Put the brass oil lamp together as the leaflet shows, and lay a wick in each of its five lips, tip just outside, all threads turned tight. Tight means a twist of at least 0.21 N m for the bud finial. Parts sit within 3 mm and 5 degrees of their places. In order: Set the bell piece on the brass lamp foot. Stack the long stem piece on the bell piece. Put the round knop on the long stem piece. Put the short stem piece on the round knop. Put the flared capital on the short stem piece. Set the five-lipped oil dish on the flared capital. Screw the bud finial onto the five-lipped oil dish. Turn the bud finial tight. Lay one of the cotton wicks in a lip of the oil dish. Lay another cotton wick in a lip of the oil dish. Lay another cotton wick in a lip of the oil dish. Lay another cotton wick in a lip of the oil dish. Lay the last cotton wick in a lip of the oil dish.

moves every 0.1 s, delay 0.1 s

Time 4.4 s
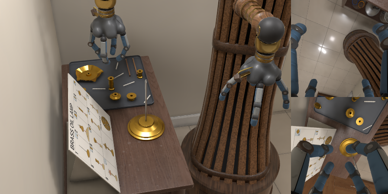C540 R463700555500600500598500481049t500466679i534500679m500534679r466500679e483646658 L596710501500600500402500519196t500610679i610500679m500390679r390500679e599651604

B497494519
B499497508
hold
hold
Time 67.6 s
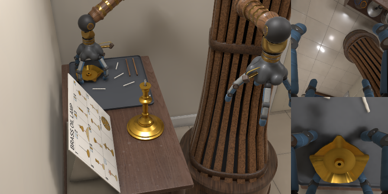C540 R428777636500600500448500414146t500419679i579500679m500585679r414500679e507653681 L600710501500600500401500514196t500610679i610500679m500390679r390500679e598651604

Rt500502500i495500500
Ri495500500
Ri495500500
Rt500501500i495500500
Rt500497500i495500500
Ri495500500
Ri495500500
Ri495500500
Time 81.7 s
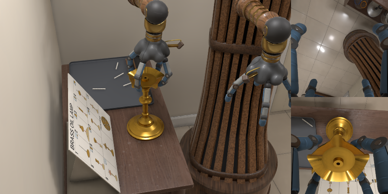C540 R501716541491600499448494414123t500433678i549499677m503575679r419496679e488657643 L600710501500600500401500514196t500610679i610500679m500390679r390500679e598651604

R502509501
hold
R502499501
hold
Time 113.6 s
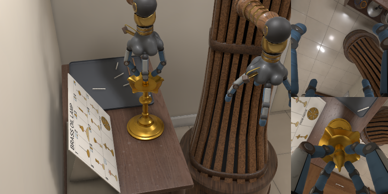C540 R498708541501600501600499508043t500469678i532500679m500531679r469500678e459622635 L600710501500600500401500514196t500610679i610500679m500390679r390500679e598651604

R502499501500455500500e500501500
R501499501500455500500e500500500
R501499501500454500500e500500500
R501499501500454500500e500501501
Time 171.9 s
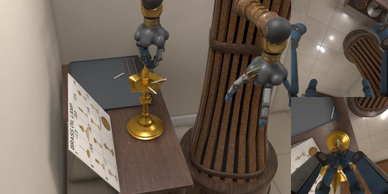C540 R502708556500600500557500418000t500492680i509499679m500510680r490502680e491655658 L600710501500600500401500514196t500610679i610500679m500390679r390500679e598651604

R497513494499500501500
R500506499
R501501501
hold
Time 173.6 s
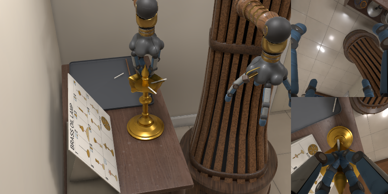C540 R499715551500600500557500418000t500492680i509499679m500511680r490502680e491656654 L600710501500600500401500514196t500610679i610500679m500390679r390500679e598651604

R502498502t500490500i508501499m500507499r493498499
R502491504t500493500i507501500
R504484507
R512486517
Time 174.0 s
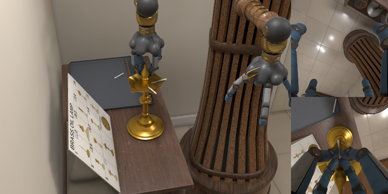C540 R499713552500600499557500418014t500483679i516500678m500516678r484500679e491656655 L600710501500600500401500514196t500610679i610500679m500390679r390500679e598651604

R521494529
R529505541
R534514548e515485545
R533521551501502500500e516480548
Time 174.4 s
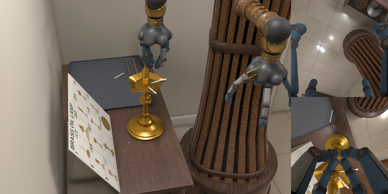C540 R509713566499600499557499418015t500483679i517500679m500517679r483500679e494653666 L600710501500600500401500514196t500610679i610500679m500390679r390500679e598651604

R528527551501503499500e518479547
R519535548501505499500e521479545
R508540545500508499500e523480540
R492542542500510499500
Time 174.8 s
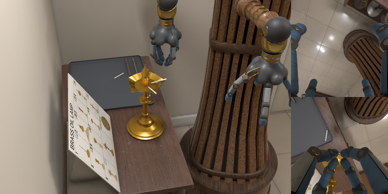C540 R519726587499600499551500414015t500483679i517500679m500517679r483500679e502644687 L600710501500600500401500514196t500610679i610500679m500390679r390500679e598651604

R477540540500511499500
R465535538500512500500
R459530537500512500500
R454526535500512500500e515493513
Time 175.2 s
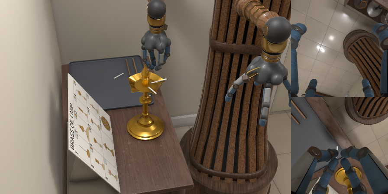C540 R507744604500600500535500407015t500483679i517500679m500517679r483500679e512637701 L600710501500600500401500514196t500610679i610500679m500390679r390500679e597651604

R452523533500512500500e535512508
R451521533500511501500e552529500
R451519533500511501500e537525495
R451519533501511501500e510513492
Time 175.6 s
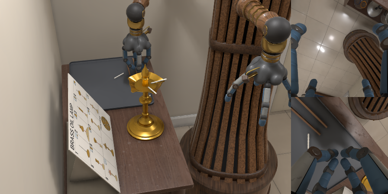C540 R485754618501600499518499402015t500483679i517500679m500517679r483500679e526641704 L600710501500600500401500514196t500610679i610500679m500390679r390500679e597651604

R451519531501511501500
R457519526500510501500
R467518521500507501500
R483519511500504502500
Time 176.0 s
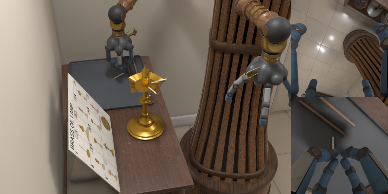C540 R464763631501600500503500400015t500483679i517500679m500517679r483500679e527645701 L599710501500600500401500514196t500610679i610500679m500390679r390500679e598651604

R495519504
R501511501
hold
hold
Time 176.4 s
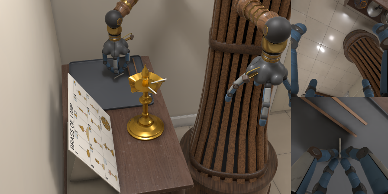C540 R461770633500600500500500400015t500483679i517500679m500517679r483500679e526648698 L600710501500600500401500514196t500610679i610500679m500390679r390500679e598651604

R501500500500500500500
hold
R501500500
R500507498
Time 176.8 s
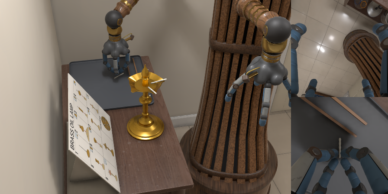C540 R461770633500600500500500400015t500483679i517500679m500517679r483500679e526649697 L600710501500600500401500514196t500610679i610500679m500390679r390500679e598651604

R499515497500501500500
R499516498
R500513500
R501507501
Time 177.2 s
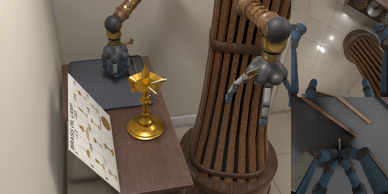C540 R460776632500600500499500400015t500483679i517500679m500517679r483500679e525651694 L600710501500600500401500514196t500610679i610500679m500390679r390500679e598651604

R502502501
hold
hold
Rt500502501i498500501m500498501r502500501
Rt500504500i496500500m500496500r504500500
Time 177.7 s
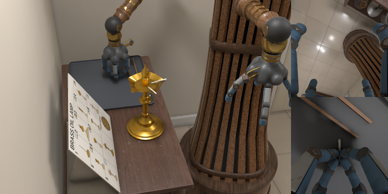C540 R460777632500600500500500400014t500483678i517500678m500517678r483500678e525652693 L600710501500600500401500514196t500610679i610500679m500390679r390500679e598651604

Rt500505500i495500500m500495500r505500500
Rt500505500i495500500m500495500r505500500
Rt500504500i495500500m500495500r505500500
Rt500505500i495500500m500495500r505500500
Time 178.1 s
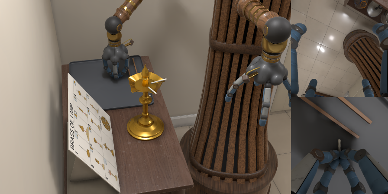C540 R460777632500600500500500400006t500488679i513500679m500513679r487500679e525652693 L600710501500600500401500514196t500610679i610500679m500390679r390500679e598651604

Rt500506499i494500499m500494499r506500499
Rt500504497i494500496m501494496r506500496
Rt500506495i492500494m501491494r509500494
Rt500509495i488501493m501488493r513499493
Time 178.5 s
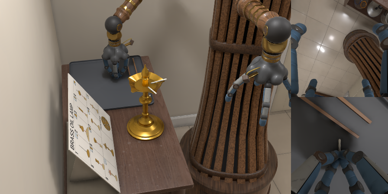C540 R460776632500600500499500400002t500490680i510499680m499511680r489501680e525652694 L600710501500600500401500514196t500610679i610500679m500390679r390500679e598651604

Rt500510496i487501494m501487494r514499494
Rt500511495i486501493m501486493r514500493
Ri485501492m501485492r515499492
R502501501t500512494i484501491m501484491r517499491
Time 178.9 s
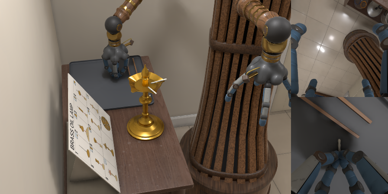C540 R460776632500600500499500400000t500490680i510499680m499510680r490501680e525652694 L600710501500600500401500514196t500610679i610500679m500390679r390500679e598651604

R502490500500498500500t500512493i483501490m501483490r518499490
R503477497500494500500i483501489m501482489r518499489
R506462489500483500500t500512493
R510453481500471499500e492485512
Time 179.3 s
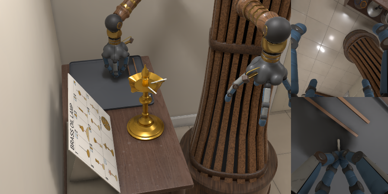C540 R460774631500600500502500400000t500491680i509499680m499510680r490501680e524649696 L599710501500600500401500514196t500610679i610500679m500390679r390500679e598651604

R511449475500464499500i483501490e500495506
R511449471500462500500e500499501
R511450469500461500500e496500497
R510451468500461499500e492502494
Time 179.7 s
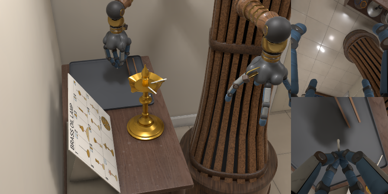C540 R465750621499600500551500414000t500491680i509499680m499510680r490501680e523645700 L600710501500600500401500514196t500610679i610500679m500390679r390500679e597651604

R509452465500461499500e487505489
R508453461500461499500e479504485
R506455456500461500500e461496482
R504458451500462500500e453494476
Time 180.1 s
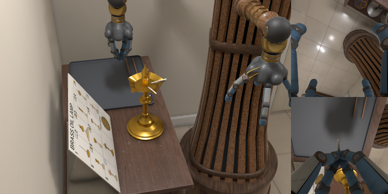C540 R469729605500600500591500458000t500491680i509499680m499510680r490501680e518646696 L600710501500600500401500514196t500610679i610500679m500390679r390500679e598651604

R502465446500466499500e451498466
R502472443500471499500e450498459
R507478440500476500500e453499454
R515481439499481500500e460502450
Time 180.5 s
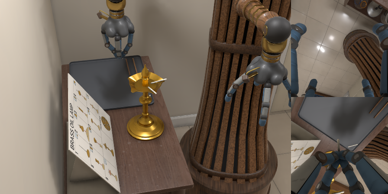C540 R469715585500600500600500503000t500491680i509499680m499510680r490501680e497644682 L600710501500600500401500514196t500610679i610500679m500390679r390500679e598651604

R525486441499487500500e472508449
R532491446499494500500
R532496455499498501500
R528501465
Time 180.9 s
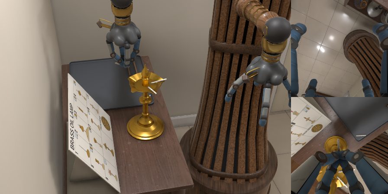C540 R479708556501600501596499528000t500491680i509499680m499510680r490501680e483647659 L600710501500600500401500514196t500610679i610500679m500390679r390500679e598651604

R520509479
R512515490
R505511498
R502503501
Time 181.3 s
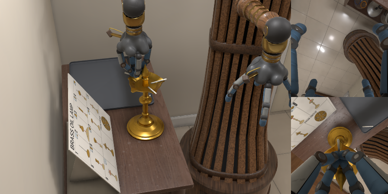C540 R488711545500600500596500529000t500491680i509499680m499510680r490501680e483651649 L600710501500600500401500514196t500610679i610500679m500390679r390500679e598651605

hold
hold
R502499500500500500500
hold
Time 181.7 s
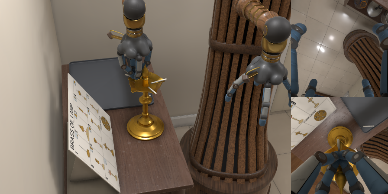C540 R488713545500600500596500529000t500491680i509499680m499510680r490501680e484652649 L600710501500600500401500514196t500610679i610500679m500390679r390500679e598651604

R502501501
R502503502
R503505501500500499500
R503505501
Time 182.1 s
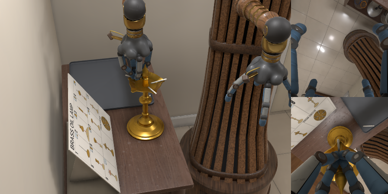C540 R488714545500600500596500529000t500491680i509499680m499510680r490501680e484652649 L600710501500600500401500514196t500610679i610500679m500390679r390500679e598651604

R502503501
hold
hold
hold
Rt500508495i488501492m501487492r513499492
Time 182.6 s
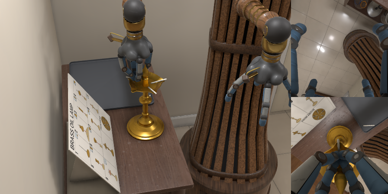C540 R489715545501600500596499529000t500491680i509499680m499510680r490501680e484652649 L600710501500600500401500514196t500610679i610500679m500390679r390500679e598651604

Rt500499497i499501496m501498496r502499496
R501498501t500491500i507501499m501506498r494499498
R499491502t500493500i507501500m501507499r493499499
R496484505i506501501
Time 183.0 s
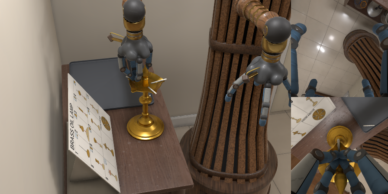C540 R489715545501600500596499529007t500486679i513499678m500513678r487501678e484652649 L600710501500600500401500514196t500610679i610500679m500390679r390500679e598651604

R487485514m500503501
R478491523t500499500
R475500532500502500500e505492529
R478506538500505500500e512496534
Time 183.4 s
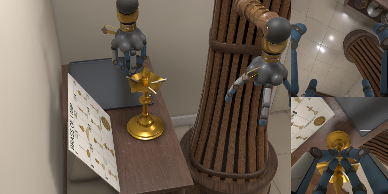C540 R483710550501600500596499529014t500483679i517500679m500517679r483500679e483648654 L600710501500600500401500514196t500610679i610500679m500390679r390500679e598651604

R497506542500512500500
R518506542500520501500
R534508539501526501500
R541512535501530500500
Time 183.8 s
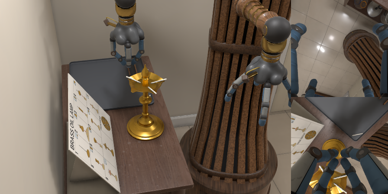C540 R482714570500600499600500506015t500483679i517500679m500517679r483500679e493649671 L599710501500600500401500514196t500610679i610500679m500390679r390500679e598651604

R537523528501534500500
R528536521501536500500
R518548515501536500500
R511554511501537500500
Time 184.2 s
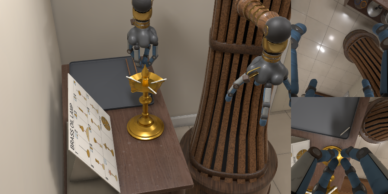C540 R495726581500600500589500455015t500483679i517500679m500517679r483500679e516657683 L600710501500600500401500514196t500610679i610500679m500390679r390500679e598651604

R506558507500537500500
R504559505500535500500
R503558505500533500500
R502554505500529501500
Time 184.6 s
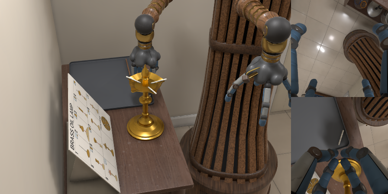C540 R497750584500600500558500418015t500483679i517500679m500517679r483500679e535666680 L600710501500600500401500514196t500610679i610500679m500390679r390500679e597651604

R502541503500518501500
R501527502
R501513501500501500500
hold
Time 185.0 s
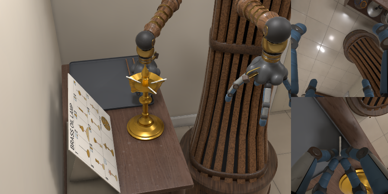C540 R497770585500600501532501405015t500483679i517500679m500517679r483500679e543671674 L600710501500600500401500514196t500610679i610500679m500390679r390500679e597651604

hold
hold
R501507501499500501500
R501515501
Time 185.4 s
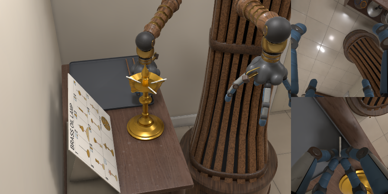C540 R497770585500600500532500405015t500483679i517500679m500517679r483500679e543671674 L600710501500600500401500514196t500610679i610500679m500390679r390500679e597651604

R501516501
R501513501
R501507500
hold
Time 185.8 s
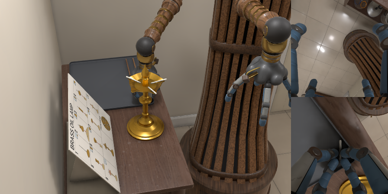C540 R497777585500600500531500405014t500483679i517500679m500517679r483500679e543672673 L600710501500600500401500514196t500610679i610500679m500390679r390500679e597651604

R501501501
hold
Rt500502500i498500500m500498500r502500500
Rt500505500i495500500m500496500r504500500
Rm500496500r504500500
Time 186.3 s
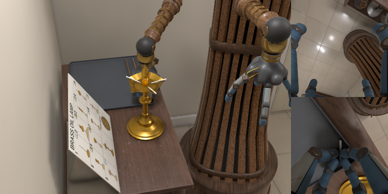C540 R497777585500600500531500405014t500483679i517500679m500517679r483500679e543672672 L600710501500600500401500514196t500610679i610500679m500390679r390500679e597651604

Rt500505500i495500500m500495500r505500500
R501501501t500505500i495500500m500495500r505500500
Rt500505500i495500500m500495500r505500500
Rt500500499i500500499m500494500r506500500
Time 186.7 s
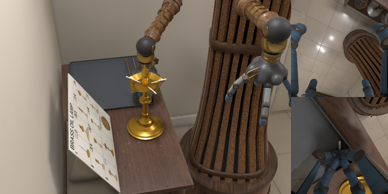C540 R498776585500600500532500405003t500489680i511500680m500512680r487500680e543672672 L600710501500600500401500514196t500610679i610500679m500390679r390500679e597651604

Rt500502499i497500499m500497499r503499499
Rt500507496i491501495m500492495r508500495
Rt500509496i489501495m500491494r509500494
Rt500509496i488501494m500490494r511500494
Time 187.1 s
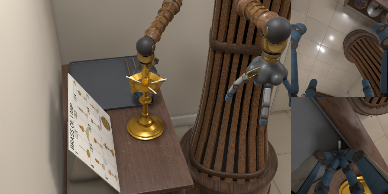C540 R497776584500600500532500405001t500489680i511499680m500510680r489500680e543672672 L600710501500600500401500514196t500610679i610500679m500390679r390500679e597651604

Rt500509495i488501493m501489493r512499493
R502502501t500509495i487501492m501487492r513499492
Rt500510494i486501491m501486491r514499491
Rt500510494i485501491m501485491r516499491
Ri484501490m501484490r516499490
hold
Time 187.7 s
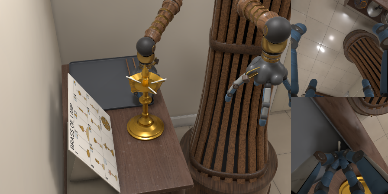C540 R498777585500600500531500405000t500492679i510499679m499510679r489501679e543672672 L600710501500600500401500514196t500610679i610500679m500390679r390500679e597651604

hold
Rt500510494
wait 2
R501498501
R502495501
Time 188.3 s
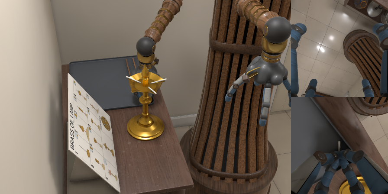C540 R498777585500600500531500405000t500492679i510499679m499510679r489501679e543672672 L600710501500600500401500514196t500610679i610500679m500390679r390500679e597651604

hold
hold
hold
R501487501500499500500
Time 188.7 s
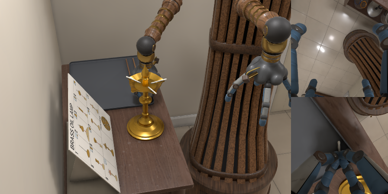C540 R498776585500600500531500405000t500492679i510499679m499510679r489501679e543672673 L600710501500600500401500514196t500610679i610500679m500390679r390500679e597651604

R500474500500496500500
R500461499500486500500
R500451498500477500500
R499443496500470500500
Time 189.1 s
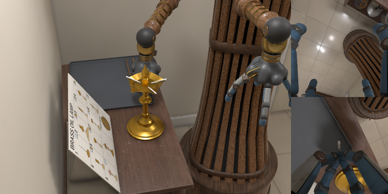C540 R498762584499600500545500411000t500492679i510499679m499510679r489501679e541670676 L600710501500600500401500514196t500610679i610500679m500390679r390500679e597651604

R498440494500465500500
R497441492500463499500e455480508
R496443490500462499500
R495446487500462500500
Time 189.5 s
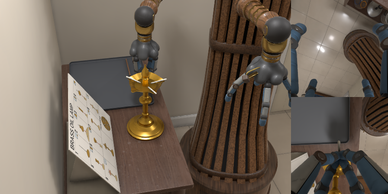C540 R496737581500600499584500445000t500492679i510499679m499510679r489501679e526662682 L600710501500600500401500514196t500610679i610500679m500390679r390500679e597651604

R494450485500463500500
R492453481500463499500
R490457477500463499500
R487463473500463500500
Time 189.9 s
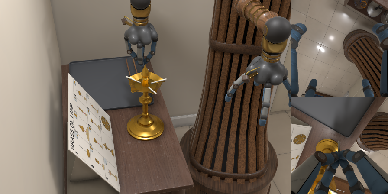C540 R493718575500600500600500492000t500492679i510499679m499510679r489501679e504653679 L600710501500600500401500514196t500610679i610500679m500390679r390500679e597651604

R484469469500463500500
R479478461499463500500
R476486455499463500500
R476493451499463500500e463482451
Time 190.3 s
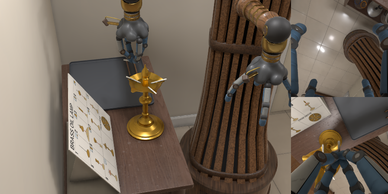C540 R486705561500600500588500547000t500492679i510499679m499510679r489501679e482643664 L600710501500600500401500514196t500610679i610500679m500390679r390500679e598651604

R478498450499464500500e477494450
R485501454499464500500e480492454
R494502461499465501500e480485461
R508503474498471501500e486488473
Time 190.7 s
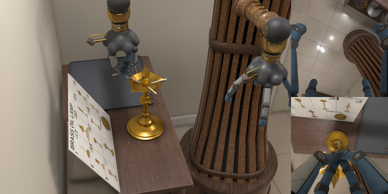C540 R476704537501600501543498590000t500492679i510499679m499510679r489501679e469636642 L600710501500600500401500514196t500610679i610500679m500390679r390500679e598651604

R520504487498476500500e500504485
R530508497499480500500e511517493
R533511501499483501500e510515495
R525515503499489501500
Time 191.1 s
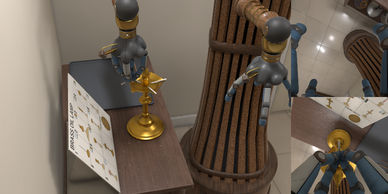C540 R485707531501600500509499600000t500492679i510499679m499510679r489501679e467637634 L600710501500600500401500514196t500610679i610500679m500390679r390500679e598651605

R513517504500496500500
R505511503
hold
hold
